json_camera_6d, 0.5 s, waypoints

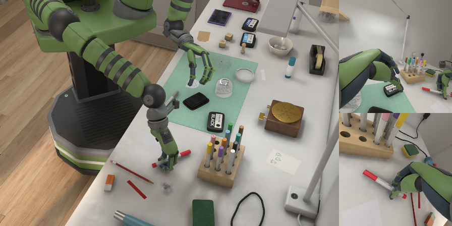R -23 162 1368, -19 62 76, 52 72 -46, 7, tips 14 31 147, 23 53 144, 5 53 144. L 97 -116 1463, -1 100 -9, -84 4 54, 35, tips 15 -16 147, 23 -66 144, 6 -66 144. Camera 1097, 2 -71 -70
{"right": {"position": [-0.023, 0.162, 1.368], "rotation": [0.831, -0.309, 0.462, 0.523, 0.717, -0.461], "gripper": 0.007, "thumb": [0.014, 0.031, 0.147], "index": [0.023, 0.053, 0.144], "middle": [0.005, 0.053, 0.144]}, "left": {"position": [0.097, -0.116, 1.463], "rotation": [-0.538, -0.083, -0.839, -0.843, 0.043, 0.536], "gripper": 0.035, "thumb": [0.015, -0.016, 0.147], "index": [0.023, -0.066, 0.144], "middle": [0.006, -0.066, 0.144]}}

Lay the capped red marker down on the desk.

{"right": {"position": [-0.024, 0.163, 1.369], "rotation": [0.833, -0.311, 0.458, 0.523, 0.713, -0.467], "gripper": 0.000, "thumb": [0.018, 0.061, 0.143], "index": [0.019, 0.034, 0.135], "middle": [0.005, 0.036, 0.135]}, "left": {"position": [0.118, -0.137, 1.489], "rotation": [-0.832, -0.116, -0.542, -0.548, 0.030, 0.836], "gripper": 0.035, "thumb": [0.015, -0.016, 0.147], "index": [0.023, -0.066, 0.144], "middle": [0.006, -0.067, 0.144]}}
